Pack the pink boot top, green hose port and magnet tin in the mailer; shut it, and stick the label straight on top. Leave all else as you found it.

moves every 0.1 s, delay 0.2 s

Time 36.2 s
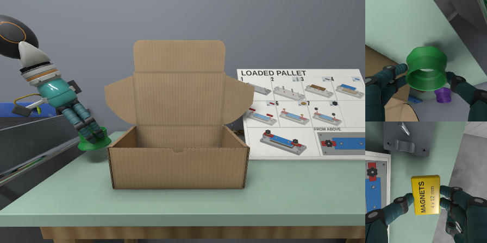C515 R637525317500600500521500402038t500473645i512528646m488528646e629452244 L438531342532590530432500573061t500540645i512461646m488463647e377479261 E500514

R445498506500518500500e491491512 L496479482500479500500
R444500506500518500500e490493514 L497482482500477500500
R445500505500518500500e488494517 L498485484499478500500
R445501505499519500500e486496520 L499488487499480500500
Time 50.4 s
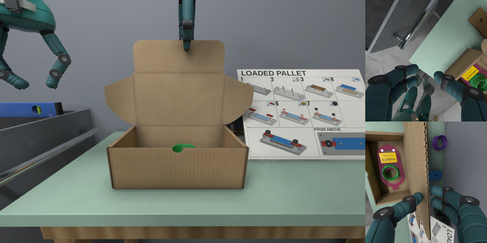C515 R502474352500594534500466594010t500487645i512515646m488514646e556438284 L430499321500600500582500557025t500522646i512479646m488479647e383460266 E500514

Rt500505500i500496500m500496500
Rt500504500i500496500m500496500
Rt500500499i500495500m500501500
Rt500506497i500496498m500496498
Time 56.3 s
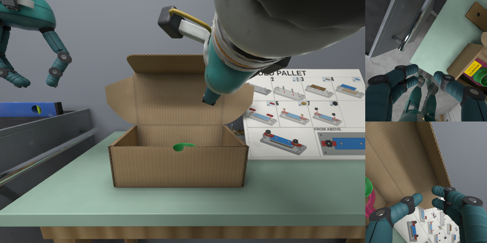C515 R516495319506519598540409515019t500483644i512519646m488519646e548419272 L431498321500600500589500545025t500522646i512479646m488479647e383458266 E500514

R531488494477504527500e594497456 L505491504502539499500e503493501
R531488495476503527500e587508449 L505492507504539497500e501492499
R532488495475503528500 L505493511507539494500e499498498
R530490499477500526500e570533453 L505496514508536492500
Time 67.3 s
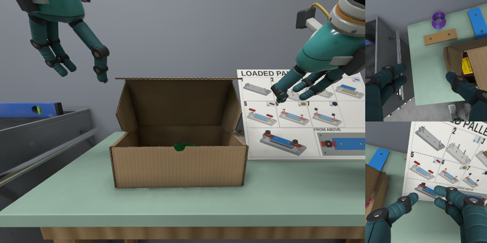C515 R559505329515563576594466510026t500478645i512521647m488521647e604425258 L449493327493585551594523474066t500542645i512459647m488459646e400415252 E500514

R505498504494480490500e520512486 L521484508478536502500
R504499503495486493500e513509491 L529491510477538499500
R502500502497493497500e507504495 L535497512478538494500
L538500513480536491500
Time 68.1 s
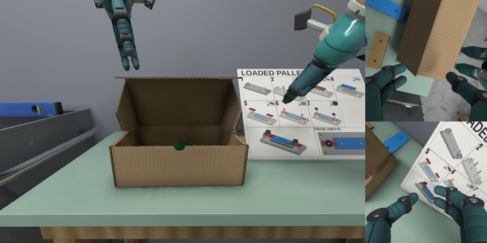C515 R561504330501571571577455544026t500478645i512521647m488521647e616432250 L473486334519597485525481405066t500542645i512459647m488459646e417434278 E500514

L515502506493513496500
L508502502
hold
hold
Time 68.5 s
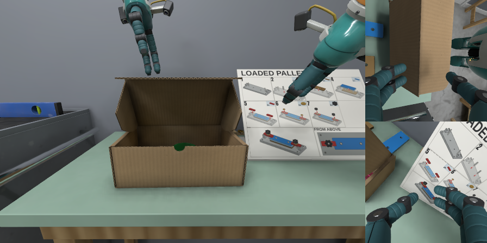C515 R561505330501571571577455544026t500478645i512521647m488521647e616432250 L481487336520592467499466406066t500542645i512459647m488459646e439445286 E500514

L499500501500500500500
hold
hold
hold
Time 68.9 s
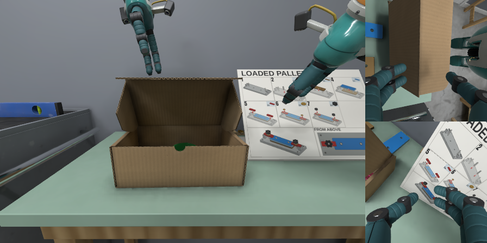C515 R561505330501570571577455544026t500478645i512521647m488521647e616432250 L481487336521592467499466406066t500542645i512459647m488459646e441445287 E500514

hold
R500501499
hold
hold
hold
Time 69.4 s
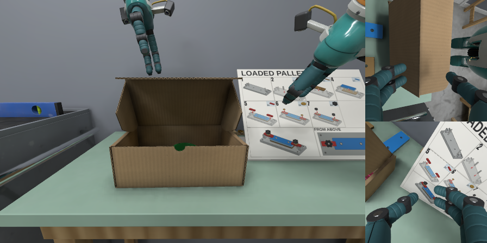C515 R561505330501571571577455544026t500478645i512521647m488521647e616432250 L481487336520592467499466406066t500542645i512459647m488459646e441445287 E500514

L502511495502499501500
L505521490504498502500
L504523489
L504519492502500500500t500496500i500504500m500504500
L503515495507500501500t500489500i500511500m500511500
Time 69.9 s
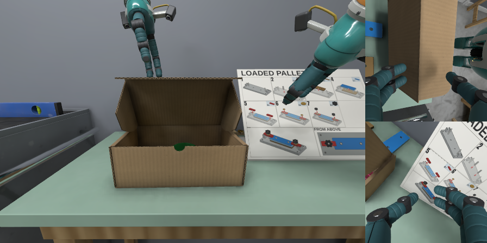C515 R561505330501571571577455544026t500478645i512521647m488521647e616432250 L482492334519593470501469405066t500542645i512459647m488459646e434444286 E500514

L502510495513499501500t500496500i500503500m500503500
L500507494516500501500t500495500i500502500m500503500
L500507494518500502500
L500508494518500502500t500494499i500504499m500505499e480480485
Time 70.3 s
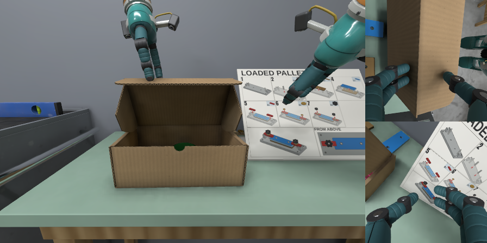C515 R561505330501571571577455544026t500478645i512521647m488521647e616432250 L484499331518596480502480402055t500537645i512465647m488464646e425441284 E500514

L500508494518500502500i500505499m500505500
L500508495518499502500t500495500m500505500
L500508496518499502500i500504500m500505500
L500509496518500502500t500496500m500505500
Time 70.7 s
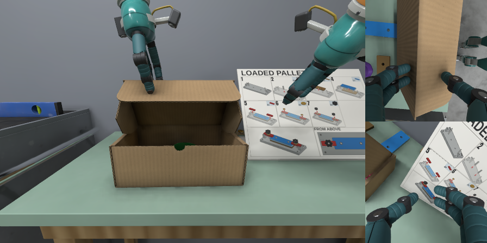C515 R561505330501571571577455544026t500478645i512521647m488521647e616432250 L484502329516599507501507400050t500533645i512467646m488466646e417433278 E500514

L500509496518499503500t500495500i500504500m500505500
L500510495518498503500t500495499
L500512494517498504500t500495499i500503500m500504500
L500514491516498505500i500504500m500505500
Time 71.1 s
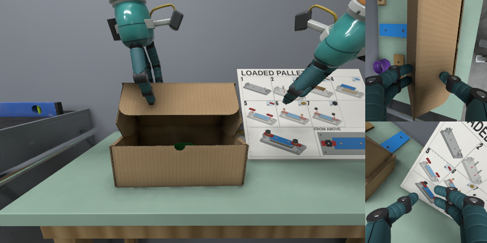C515 R561505330501571571577455544026t500478645i512521647m488521647e616432250 L484505328513593534502534406044t500531645i512470646m488469646e414427273 E500514

L501516490515497506500e522491501
L500518490515496506500t500498500i500503500
L500518491515496506500t500499500i500502500m500503499
L499520491515496504500i500501500m500502500
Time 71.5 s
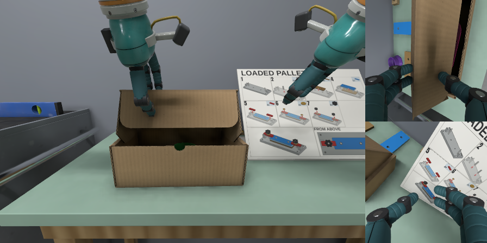C515 R561505330501571571577455544026t500478645i512521647m488521647e616432250 L484510324506583556501556417041t500529645i512471646m488470647e419423271 E500514

L499518493515497502500t500499500m500501500
L500516493507499501500t500499500
R502500500500499499500 L499513493497499501500t500501500i500499500m500499500
R515502501501496495500e512512492 L499510493487499501500t500502500i500498500m500498500
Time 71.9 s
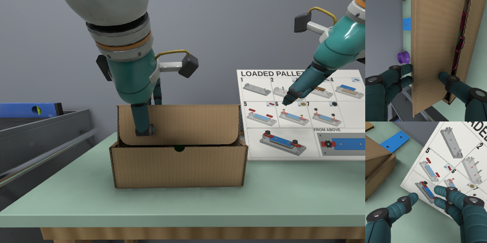C515 R561505330501571571577455544026t500478645i512521647m488521647e616432250 L484517320500568573501573432042t500529645i512470646m488470647e429426276 E500514

R532505502502493491500 L499508492478500500500t500503500i500497500m500497500
R545507502502491489500 L501510491474500500500t500503500e489496496
R549506503503490488500e525521469 L501512492474500499500e494500499
R551509503503490486500e523522469 L501515494477500499500e495509505
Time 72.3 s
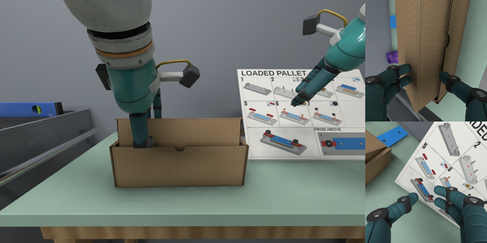C515 R568506331502570572571449548026t500478645i512521647m488521647e621436246 L484522316499580560501560420047t500531645i512467647m488466647e427426276 E500514

R552508504503490486500e519520470 L501514496483500499500i500503499m500503499e495514508
R552508504502489486500 L500513497489500499500e498513507
R553508503502489486500 L500510499493500500500m500504499
R551508503503489486500 L500506500i500502500m500504500
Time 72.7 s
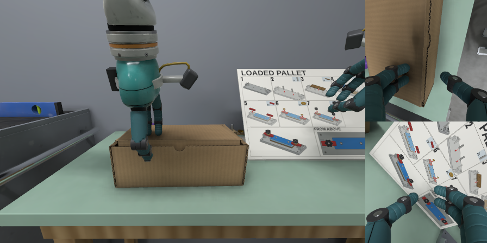C515 R590509332504566575552434555026t500478645i512521647m488521647e631445233 L484527313499595532502532405051t500533645i512465647m488463647e425429278 E500514

R551509503503489486500 L500500499i500500501m500504500
R551508503503490486500 L499486500
R550507503503490487500 L498469503499500500500t500497501i500504501m500505500
R542505502502491489500 L494462515498500500500t500496501i500505500m500505500
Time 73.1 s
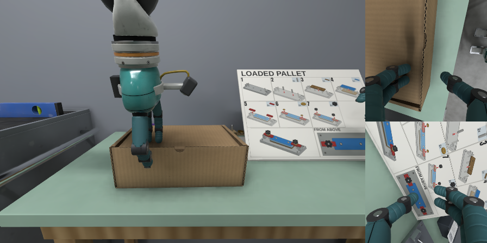C515 R613513333506562578526424559026t500478645i512521647m488521647e635450222 L484530313499597526501526404050t500533645i512466646m488464647e425431279 E500514

R533505502502494491500 L488464527496500500500i500505500m500505500
R518503502501497495500 L482470538494500500500t500495500i500506500m500505500
R505501501500499498500 L479474546493501499500t500495500i500505500m500505500e495509504
L478476548493501499500t500494500i500505500m500505500
